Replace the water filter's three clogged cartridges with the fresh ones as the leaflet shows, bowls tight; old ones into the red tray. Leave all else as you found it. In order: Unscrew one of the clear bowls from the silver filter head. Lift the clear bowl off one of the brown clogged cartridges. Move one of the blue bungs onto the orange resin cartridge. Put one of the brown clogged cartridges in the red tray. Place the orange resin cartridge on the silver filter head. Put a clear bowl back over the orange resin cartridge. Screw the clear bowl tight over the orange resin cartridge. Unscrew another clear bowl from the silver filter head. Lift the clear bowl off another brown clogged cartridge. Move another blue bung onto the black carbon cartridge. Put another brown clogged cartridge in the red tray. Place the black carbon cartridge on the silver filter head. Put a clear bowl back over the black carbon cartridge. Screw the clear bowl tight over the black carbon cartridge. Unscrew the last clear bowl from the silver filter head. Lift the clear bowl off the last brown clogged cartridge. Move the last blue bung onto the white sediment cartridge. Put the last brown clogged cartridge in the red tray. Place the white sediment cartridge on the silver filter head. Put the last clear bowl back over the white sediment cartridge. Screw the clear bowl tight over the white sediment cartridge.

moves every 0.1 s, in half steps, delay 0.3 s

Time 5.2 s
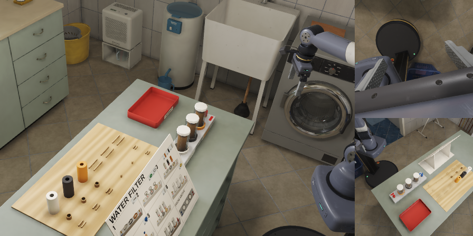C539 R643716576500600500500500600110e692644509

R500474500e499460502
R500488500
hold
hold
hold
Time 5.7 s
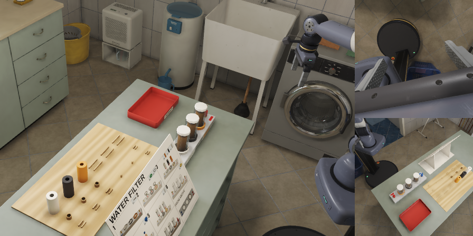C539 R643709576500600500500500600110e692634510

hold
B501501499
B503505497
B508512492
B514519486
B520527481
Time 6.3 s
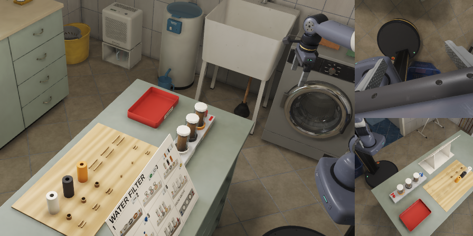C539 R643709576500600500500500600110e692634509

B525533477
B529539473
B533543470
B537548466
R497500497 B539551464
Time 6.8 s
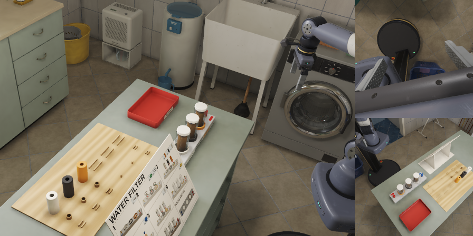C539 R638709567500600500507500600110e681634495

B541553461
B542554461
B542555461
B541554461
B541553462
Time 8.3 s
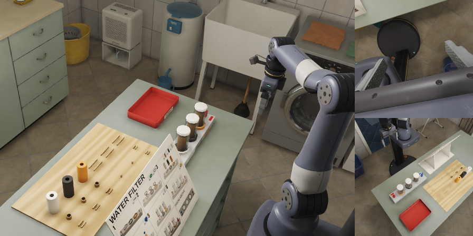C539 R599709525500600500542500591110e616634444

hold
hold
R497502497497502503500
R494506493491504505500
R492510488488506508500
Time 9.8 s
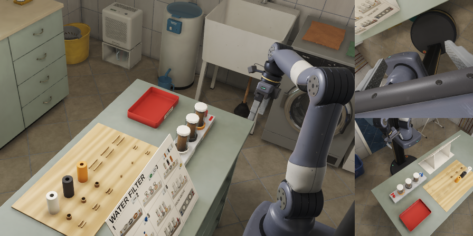C539 R593716515478591464551542575110e614637457

R484516477471510511500
R487514481473508510500
R489512482478506510500
R491508485484504506500
R493504490488504503500
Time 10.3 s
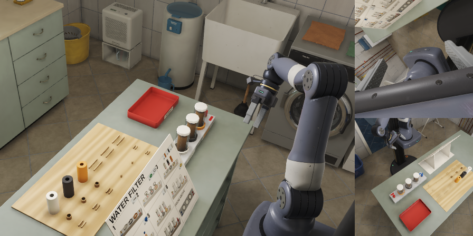C539 R588721509464575444551566555110e615640467

hold
hold
R501500498
hold
hold
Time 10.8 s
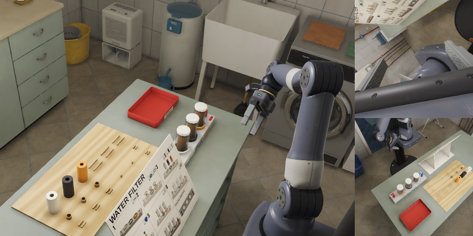C539 R587723506459566437550574545110e615641471

hold
R496504509502502496500
R490508522502506492470
R485512537504510486500
R481516546507512481500
R476522557506516477500
R471524568508520473500
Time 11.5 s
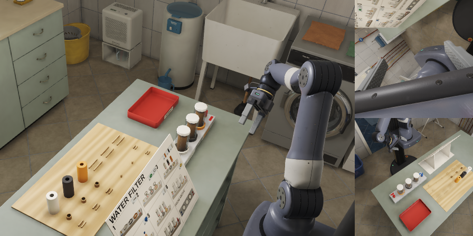C539 R585724511461569440556570544099e614642473

R471526573510522474500
R472524571511522476500
R473524569511522476500
R472524571512524475500
R472524571513524477500
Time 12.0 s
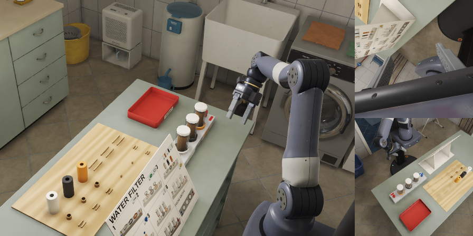C539 R578731529469582452578551537080e609648482

R472524571513526477500
R472524571512526479500
R472524571514526480500
R471524573515526481500
R472522571515526481500
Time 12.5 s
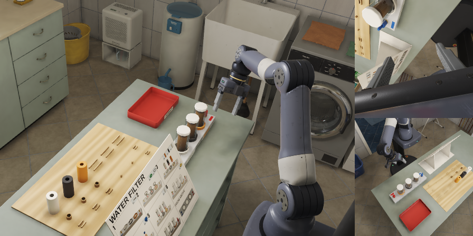C539 R570737549479592467593529521080e602655491

R472522571515526483500
R474522572516526483500
R474522572518526484500
R472520571517526486500
R475518563517524488500
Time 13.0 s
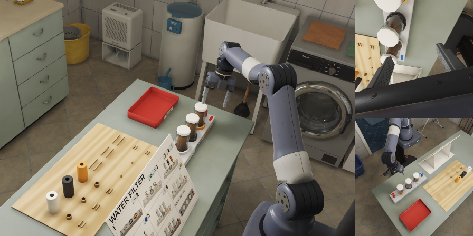C539 R562744569490598483599510499080e594666500

R480516553516522490500
R486512540512516492500
R490508526509510495500
R497502512
hold
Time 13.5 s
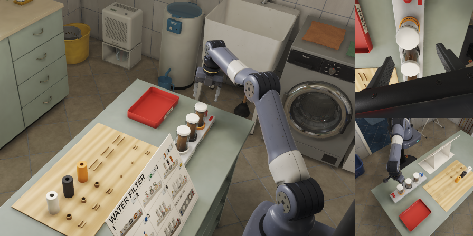C539 R556749585499600498598501479080e587679508

hold
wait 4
R502496496
hold
hold
hold
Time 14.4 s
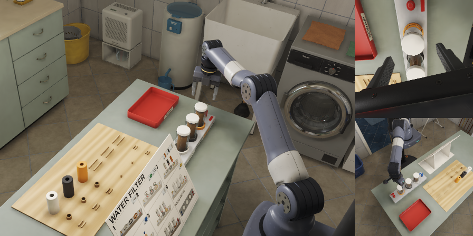C539 R555749586500600500597500477080e587681508

R501512498
R499528497
R497546497
R497556497
R499564497
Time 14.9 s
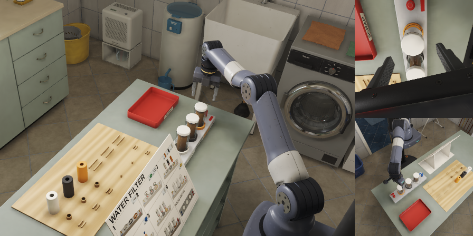C539 R555752586500600500597500477080e586681509

R501562498
R501550498
R501534498
R501516498
hold
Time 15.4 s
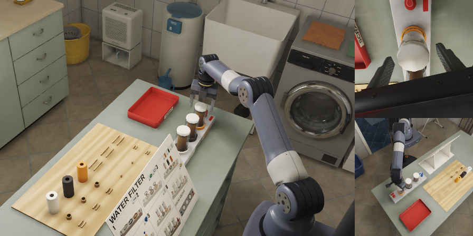C539 R555768586500600500597500477080e585686511

hold
R501496498500502500460
R502498496500502500460
R501498498500500500460
R501498498500498500460
R501498498500500500460
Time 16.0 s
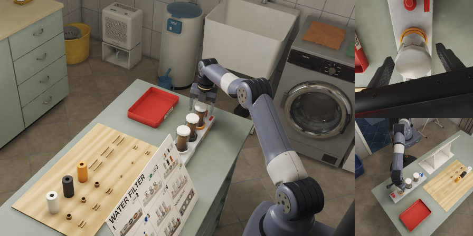C539 R555770586500600500597500477072e585687511

R502498496500500500490
R502498496500500500490
R502498496500500500490
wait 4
R502498496500454500500
R502498496500408500500
R502498496500390500500
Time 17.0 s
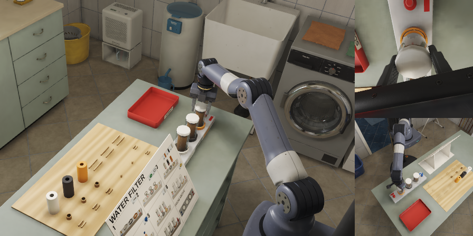C539 R554770586500600500597500477055e585687511

R502498496500388500500
R501498498500388500500
R501498498500390500500
R501498498500390500500
R502498496500388500500
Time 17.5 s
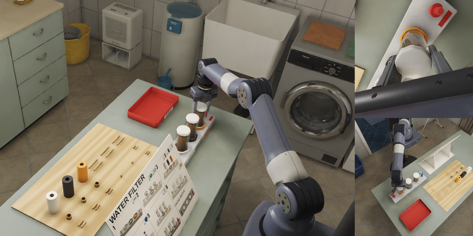C539 R555770586500600500575500566055e585687511

R502498496500390500500
R502498496500388500500
R502498496500390500500
R500498496500390500500
R500498496500390500500
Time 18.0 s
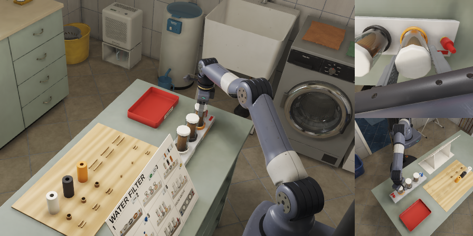C539 R555770586500600500491500600055e585687511

R500498496500388500500
R502498496500388500500
R502498496500394500500
R503498495500420500500
R503498495500446500515
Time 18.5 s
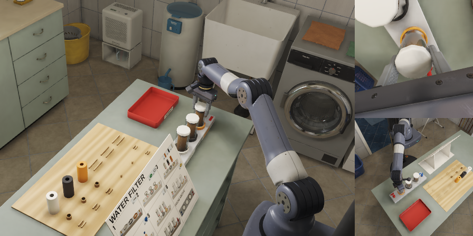C539 R555770587500600500405500532055e585687511

R503498495500474500509
hold
hold
R500498500500508500500
R501498498500546500500
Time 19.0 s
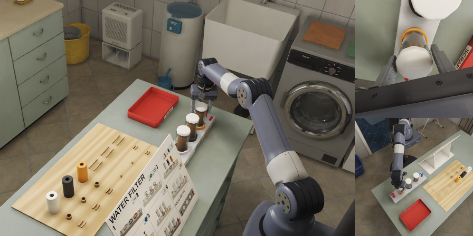C539 R555770586500600500401500490064e585687511

R501498498500586500500
R501498498502606501500
R501498498502608501500
R501498498500610500500
R501498498500610500500
